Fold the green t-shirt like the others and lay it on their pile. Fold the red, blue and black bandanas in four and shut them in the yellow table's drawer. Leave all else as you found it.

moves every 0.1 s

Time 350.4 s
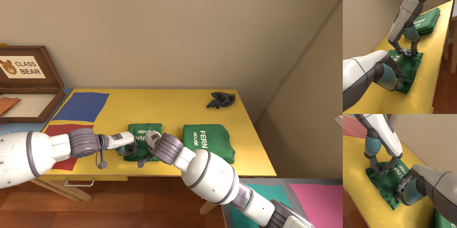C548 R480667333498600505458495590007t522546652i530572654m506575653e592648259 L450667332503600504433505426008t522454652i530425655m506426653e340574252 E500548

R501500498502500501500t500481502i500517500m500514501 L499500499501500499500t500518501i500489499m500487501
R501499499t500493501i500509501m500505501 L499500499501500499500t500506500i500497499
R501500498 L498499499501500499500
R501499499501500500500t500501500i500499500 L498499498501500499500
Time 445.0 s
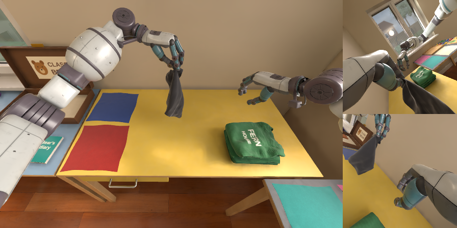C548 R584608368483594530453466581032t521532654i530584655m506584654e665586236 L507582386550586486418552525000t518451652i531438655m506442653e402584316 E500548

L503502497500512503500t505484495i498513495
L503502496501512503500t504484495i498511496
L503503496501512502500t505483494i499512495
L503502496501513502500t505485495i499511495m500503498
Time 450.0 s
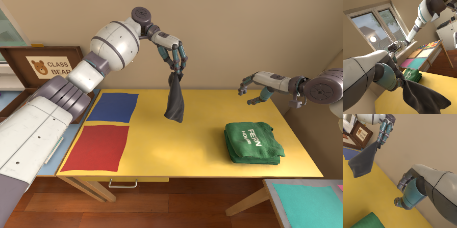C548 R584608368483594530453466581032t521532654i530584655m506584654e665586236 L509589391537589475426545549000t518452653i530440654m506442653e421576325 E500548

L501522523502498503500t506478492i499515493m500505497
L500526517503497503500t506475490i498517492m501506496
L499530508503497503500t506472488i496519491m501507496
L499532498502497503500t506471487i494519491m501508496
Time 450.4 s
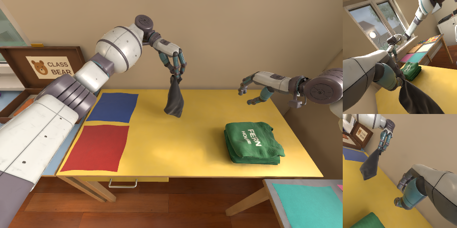C548 R584608368483594530453466581032t521532654i530584655m506584654e665586236 L509600397535591478423541548000t517450652i531439654m505441653e425575327 E500548

L498531490502498502500t506477491i497517493m501507497
L496529485501498502500t506483495i499513495m501505498e479520488
L495527482501498501500t506487496i500511496m501504498
L495526480501498501500t507485495i500512495
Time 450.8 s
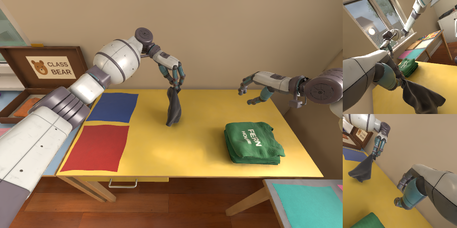C548 R584608368483594530453466581032t521532654i530584655m506584654e665586236 L507612391533592481420538547000t517450652i531439654m505440654e418583322 E500548

L495526479501498501500
L495525478501497501500t506487496i499511496
L494524477500496501500
L493523476500496502500t507485495i500513495e474516482
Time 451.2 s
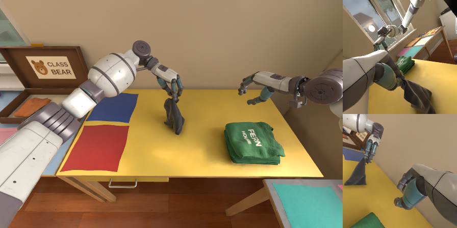C548 R584608368483594530453466581032t521532654i530584655m506584654e665586236 L505622382532593483417536543000t517450652i530439655m505440654e409593315 E500548

L494522476501496502500t506486495i499512495
L494522475501497502500t506485495i498512495
L494522474500497501500t505486496i498510496
L494521474500496501500
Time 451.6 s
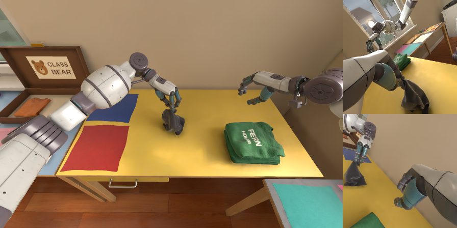C548 R584608368483594530453466581032t521532654i530584655m506584654e665586236 L503631372530594486414533540000t517451652i530440654m505440654e399599307 E500548

L494521474501496501500
L493520474501496502500e476510479
L493520474500496502500e476508479
L493520473500495502500e477508479
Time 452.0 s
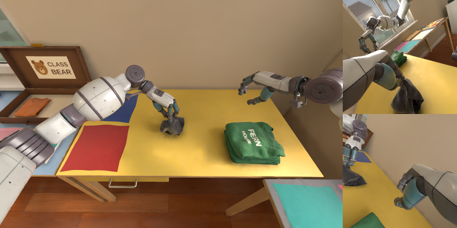C548 R584608368483594530453466581032t521532654i530584655m506584654e665586236 L500639361528595489411530535000t517450653i530439654m505440654e390603299 E500548

L494521473500495502500e478508477
L493520474501494502500
L493519474501494502500
L493520473500494503500
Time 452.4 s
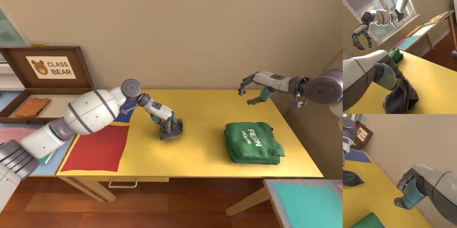C548 R584608368483594530453466581032t521532654i530584655m506584654e665586236 L497648351525596493408526527000t517450653i530439654m505440654e381606290 E500548

L493519473500494503500
L493519473501494503500t506486495
L493519472501495502500
L493518473501495502500
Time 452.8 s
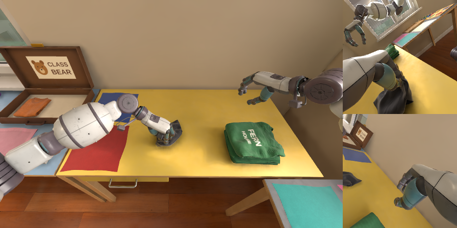C548 R584608368483594530453466581032t521532654i530584655m506584654e665586236 L494655340522597495405523520000t517451652i530440654m505440654e374608280 E500548

L495513479500496502500
L497509486500497501500
L498504494
hold
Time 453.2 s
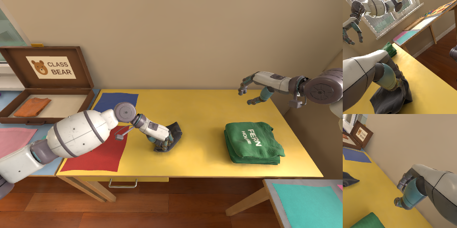C548 R584608368483594530453466581032t521532654i530584655m506584654e665586236 L493659334521598497404521517000t517451652i530440654m505440654e370609275 E500548

hold
hold
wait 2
L499504496500498502500e496496500
L498508493500495504500
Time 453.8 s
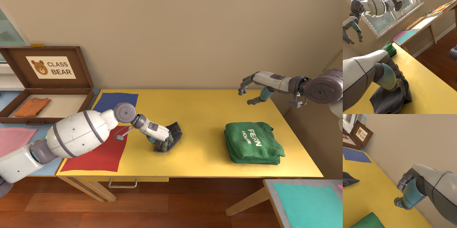C548 R584608368483594530453466581032t521532654i530584655m506584654e665586236 L493660333519598497403520515000t517451652i530440654m505440654e369608275 E500548

L497511491501494505500
L497510490501494504500
L497510490501494504500
L497509491500494504500
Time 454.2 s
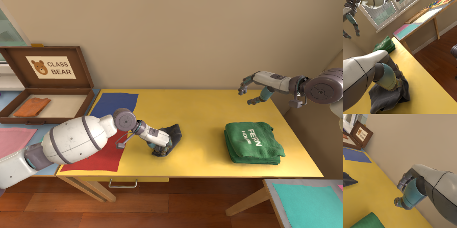C548 R584608368483594530453466581032t521532654i530584655m506584654e665586236 L491664330513599499401513507000t517451652i530439654m505440654e367607272 E500548

L498508493500495503500
L499505495500497502500
L499503497
hold
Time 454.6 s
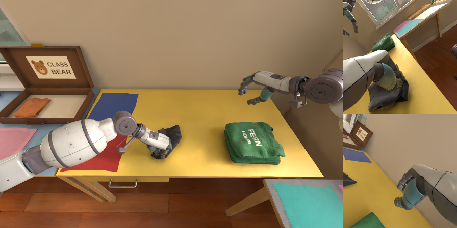C548 R584608368483594530453466581032t521532654i530584655m506584654e665586236 L491666328511599500401511503000t517451652i530439654m505440654e366608271 E500548

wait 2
L500499500t506486496m501504498
L500498500t505495498i499501499m500496500
L500497500t504512501i500484502m499484501
L500497500t504522501i500474502m499473501
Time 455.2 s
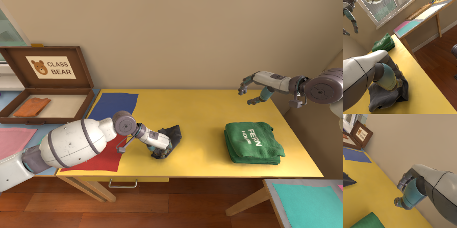C548 R584608368483594530453466581032t521532654i530584655m506584654e665586236 L491665328511599500401511503000t518453652i530436655m505435654e365607270 E500548

L500498500t504524501i500472499m500480500
L500498500t501514500i500482498m501485499
L500498500i500493499m501493500
L500497500
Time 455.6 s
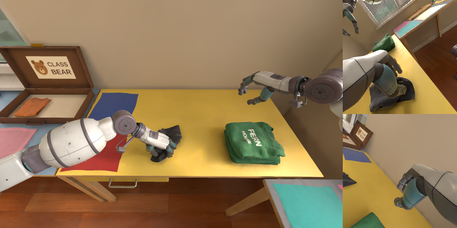C548 R584608368483594530453466581032t521532654i530584655m506584654e665586236 L491664328511599500401511503044t522475653i530409654m506411654e365607271 E500548

L500497500m500498500
L500497500
L500498500
L500498500
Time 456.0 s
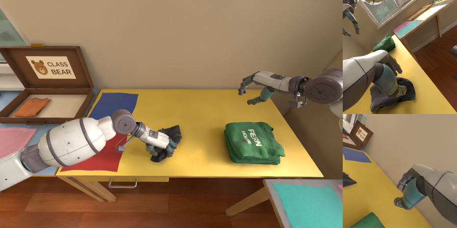C548 R584608368483594530453466581032t521532654i530584655m506584654e665586236 L491663328511599499401511503046t522475653i530409655m506409654e365607271 E500548

L500498500
L500497500
hold
hold
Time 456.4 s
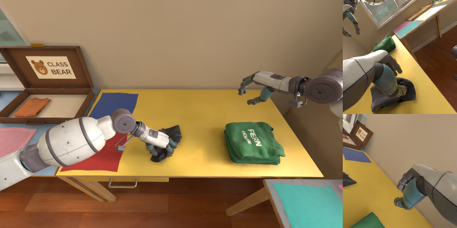C548 R584608368483594530453466581032t521532654i530584655m506584654e665586236 L491662328511599499401511503046t522475653i530409655m506409654e365606271 E500548

hold
L497481500500494501500
L492463500500488501500
L487458501501484500500
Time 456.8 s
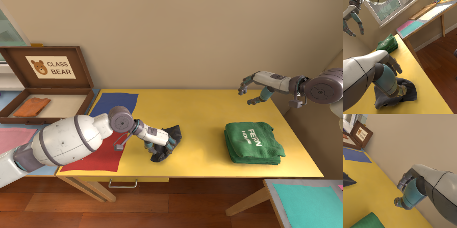C548 R584608368483594530453466581032t521532654i530584655m506584654e665586235 L489655328510599500401510496046t522475653i530409655m506409654e362603270 E500548

L483469500500483499500
L478475501500483498500
L474478504501483499500
L469481506501482499500e475476476
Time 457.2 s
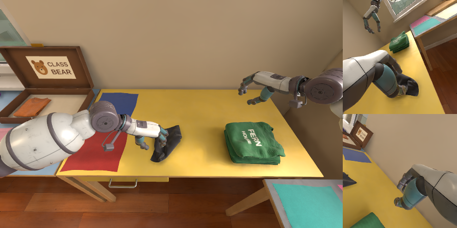C548 R584608368483594530453466581032t521532654i530584655m506584654e665586236 L481643329511599504405512472046t522475653i530409655m506409654e353596262 E500548

L466484507500482499500
L461487509500483499500
L460491509500484499500
L466495509501487499500
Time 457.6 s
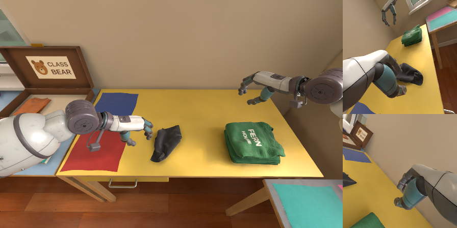C548 R584608368483594530453466581032t521532654i530584655m506584654e665586236 L466638333511599506414513450046t522475653i530409655m506409654e344586252 E500548

L476498506501491499500
L488500503500495500500
hold
hold
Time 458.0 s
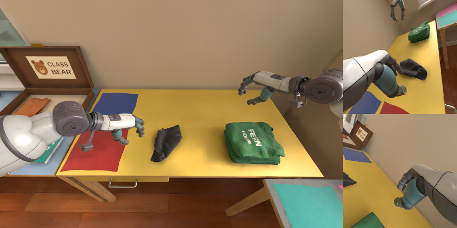C548 R584608368483594530453466581032t521532654i530584655m506584654e665586236 L460637334512599508419514443046t522475653i530409655m506409654e341583247 E500548

hold
hold
R481508501498498499500t500498500i500503500m500503500
R462517501496495497500t500494500i500506500m500506500
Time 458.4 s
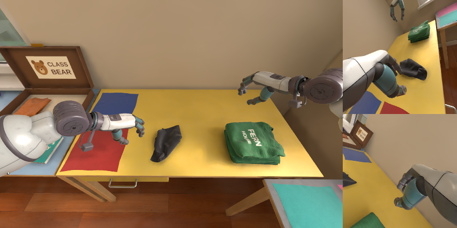C548 R582609368483594529452467581033t521531654i530584655m506585654e664587237 L460637334511599508419514443046t522475653i530409655m506409654e341583247 E500548

R450523502495494496500t500493500i500508500m500508500
R451523503495494496500m500505500
R452524502495494497500
R453524501496494497500
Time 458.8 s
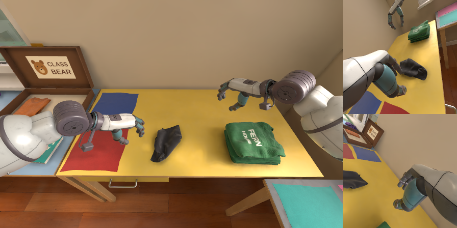C548 R563618368486597521444475579047t521525654i530592655m506592655e654600250 L460637334511599508419514443046t522475653i530409655m506409654e341583247 E500548

R454525501496494497500
R454526501495494496500
R454527502495494496500
R454528502495494497500
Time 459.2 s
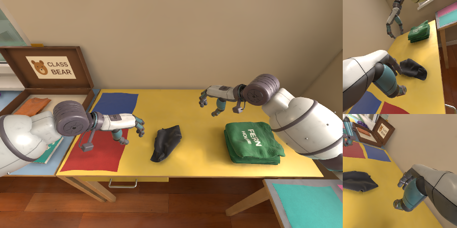C548 R544629368490599513436483575047t521524654i530592655m506592655e642610262 L460637334511599508419514443046t522475653i530409655m506409654e341583247 E500548

R455528501496494497500
R455527500497494497500
R454527500497494497500
R454527501497494497500
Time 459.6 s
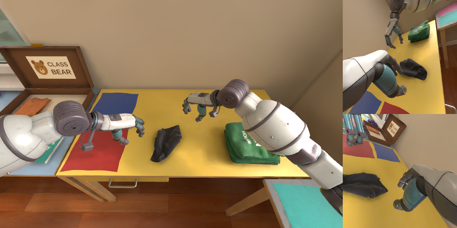C548 R526640368493600507430490570047t521524654i530592655m506592655e629618272 L460637334511599508419514443046t522475653i530409655m506409654e341583247 E500548

R456529501498493497500
R459532501498493497500
R466538501497494497500
R474541501497495497500
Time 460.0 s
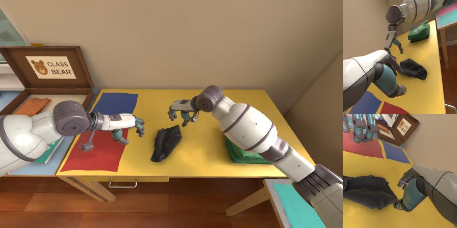C548 R510654368497600502423496564047t521524654i530592655m506592655e616624279 L460637334511599508419514443046t522475653i530409655m506409654e341583247 E500548

R485536501
R493525501500498500500
R499512500
R501504500
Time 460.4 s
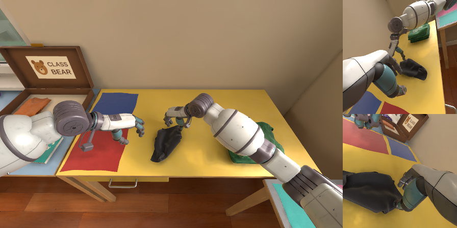C548 R506665369499600501421498561047t521524654i530592655m506592655e611627279 L460637334511599508419514443046t522475653i530409655m506409654e341583247 E500548

hold
hold
R500500500
R500501499500497500500
R501503498500490500500
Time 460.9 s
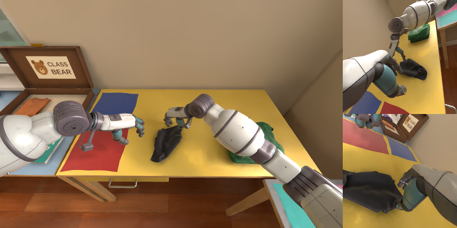C548 R506665369498600501420498560047t521524654i530592655m506592655e611627279 L460637334511599508419514443046t522475653i530409655m506409654e341583247 E500548

R502505498500487500500
R502508499500489500500
R501510500500493500500
R500510500
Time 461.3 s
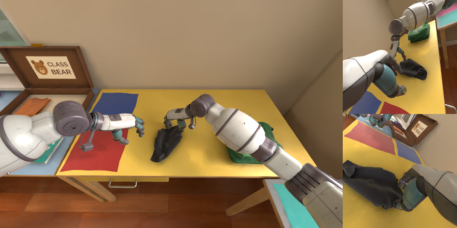C548 R506668368498600501412498547047t521524654i530592655m506592655e612625280 L460637334511599508419514443046t522475653i530409655m506409654e341583247 E500548

R500509500
R500507500
R500504500
hold
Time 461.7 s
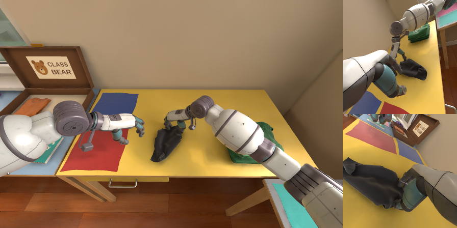C548 R506670368499600501412498547047t521524654i530592655m506592655e612625280 L460637334511599508419514443046t522475653i530409655m506409654e341583247 E500548

Rt501499500
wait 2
Rt501503500i500497500m500498500
Rt500505500i500494500m500495500
Ri500494500m500495500
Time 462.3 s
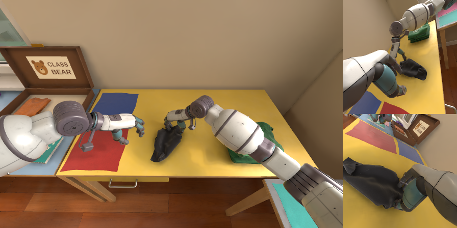C548 R506670368499600501412499547045t521525653i530590655m506590655e612625280 L460637334511599508419514443046t522475653i530409655m506409654e341583247 E500548

Rt500505500i500494500m500495500
Rt500506500i500494500m500495500
Ri500494500m500495500
Rt501507500i500493500m500495500
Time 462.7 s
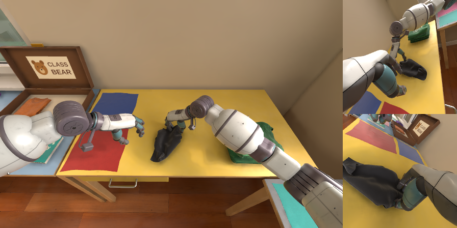C548 R506670368499600501412499547036t521526654i530582655m506583655e612625280 L460637334511599508419514443046t522475653i530409655m506409654e341583247 E500548

Rt501508500i500493500m500495500
Rt500508499i500493499m500495500
Rt500509499i500493499m500495500
Rt500509499i500494500m500495500
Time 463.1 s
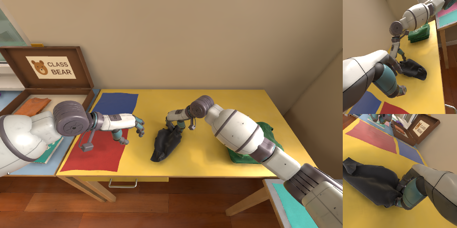C548 R506670368499600501412499547023t521531654i530573654m506577655e612625280 L460637334511599508419514443046t522475653i530409655m506409654e341583247 E500548

Rm500495500
Rt501507500i500495500m500495500
Rt501507500i500494500m500495500
Rt500508500i500494500m500495500
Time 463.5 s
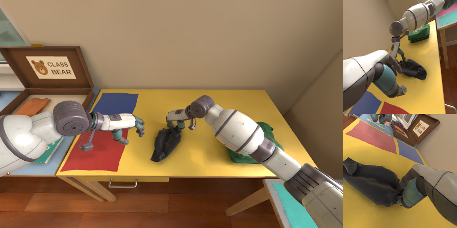C548 R506670368499600501412499547013t521536654i530567655m506571655e612625280 L460637334511599508419514443046t522475653i530409655m506409654e341583247 E500548

Rt500510499i500494499m500494500
R499504500t500510499i500495499m500494500
Rt501510499m500494500
Rt501509499m500495499
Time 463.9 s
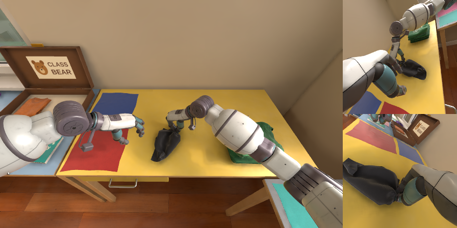C548 R506670368499600501412499547000t521543654i530562655m506564655e612625280 L460637334511599508419514443046t522475653i530409655m506409654e341583247 E500548

Rt501509499
Rt501510499
Rt501512497i499494498m500498499
Rt503525491i499485494m501493497
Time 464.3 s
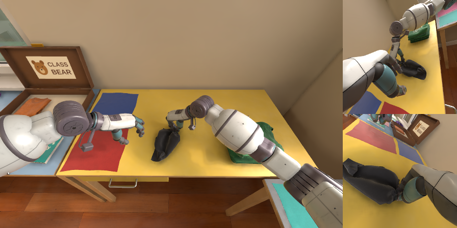C548 R506670368499600501412498547000t521545655i530563655m506561654e612625280 L460637334511599508419514443046t522475653i530409655m506409654e341583247 E500548

Rt504536485i498477490m501489495
Rt505539482i498475488m501489494
hold
Rt505538483
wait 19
R500497500
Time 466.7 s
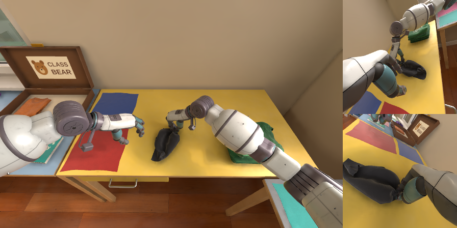C548 R506670368499600501412498547000t520547654i530562655m506559654e612625280 L460637334511599508419514443046t522475653i530409655m506409654e341583247 E500548

R500490500
R500483501
R500481500
R500481500
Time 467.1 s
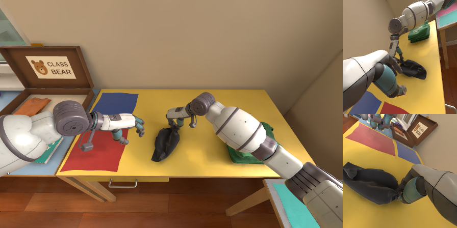C548 R506664368498600501412498547000t520547654i530562655m506559654e613624281 L460637334511599508419514443046t522475653i530409655m506409654e341583247 E500548

R500483500
R500487500
R500492500
R499496500
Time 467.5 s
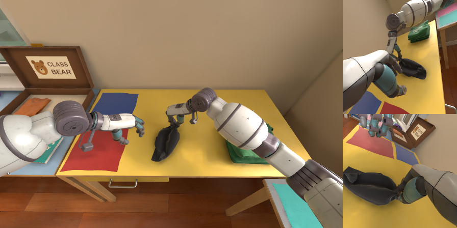C548 R506659368498600501412498547000t520547654i530562655m506559654e613622282 L460637334511599508419514443046t522475653i530409655m506409654e341583247 E500548

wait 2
R500500500
hold
R501490499500498501500
R501474496501495503500
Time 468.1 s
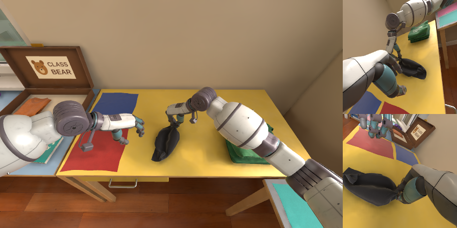C548 R506657368498600501411498546000t520547654i530562655m506559654e613622283 L460637334511599508419514443046t522475653i530409655m506409654e341583247 E500548

R502459495502493505500
R503456494503493506500
R504455496502493506500
R503456497502492506500e511485506
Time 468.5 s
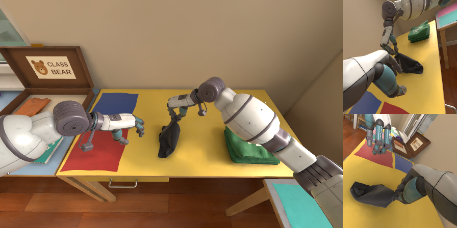C548 R507641366490599504408489537000t520547654i530562655m506559654e618617284 L460637334511599508419514443046t522475653i530409655m506409654e341583247 E500548

R504455499502491507500
R505457500502490508500
R506456501501489509500
R508456500501489509500
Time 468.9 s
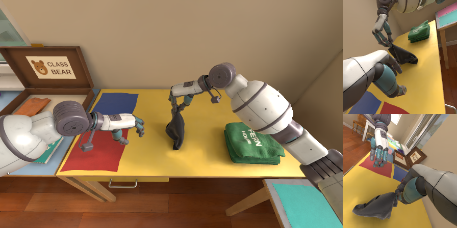C548 R508622366479598505405479524000t520547654i530562655m506559654e621612287 L460637334511599508419514443046t522475653i530409655m506409654e341583247 E500548

R509456500501489509500
R509456501501489509500
R508456502501487509500
R508458502500486509500
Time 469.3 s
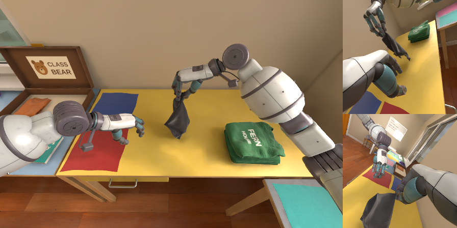C548 R511604366466594503406466508000t520547654i530562655m506559654e621608290 L460637334511599508419514443046t522475653i530409655m506409654e341583247 E500548

R509458503500485508500
R509459504499484508500
R508464504499485507500
R506475504499489505500
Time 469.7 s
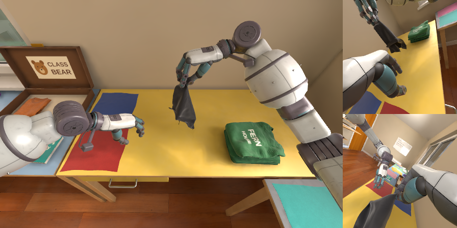C548 R514587367456590495411456489000t520547654i530562655m506559654e617604297 L460637334511599508419514443046t522475653i530409655m506409654e341583247 E500548

R503486502499494503500
hold
R500498500
hold
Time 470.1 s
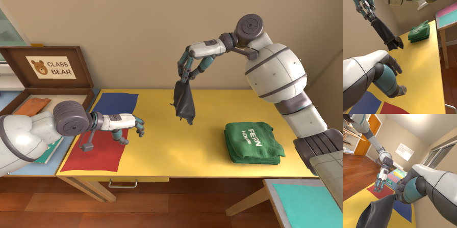C548 R515584367454588492413453485000t520547654i530562655m506559654e615602299 L460637334511599508419514443046t522475653i530409655m506409654e341583247 E500548

hold
hold
hold
hold
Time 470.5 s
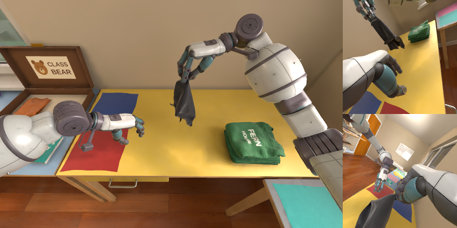C548 R515584367454588492413453485000t520547654i530562655m506559654e615602299 L460637334511599508419514443046t522475653i530409655m506409654e341583247 E500548

hold
hold
hold
hold
